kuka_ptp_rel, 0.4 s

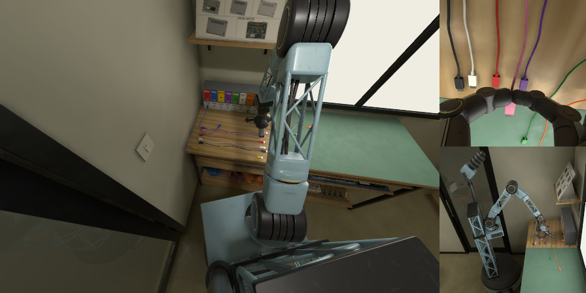R joints 16 35 -3 117 -17 26 13, 607 -227 846, 0 -16 -99, 96 -27 4, 0, tips 0 -13 158, 30 126 155, 0 7 161, -30 126 156. Torso joints 485. Base. Camera 12 189 1626, 56 -12 -82, -21 -98 0

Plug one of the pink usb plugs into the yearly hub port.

PTP_REL {A1 4.45, A2 -11.69, A3 3.58, A4 0.22, A5 -5.46, A6 7.78, A7 -18.91}
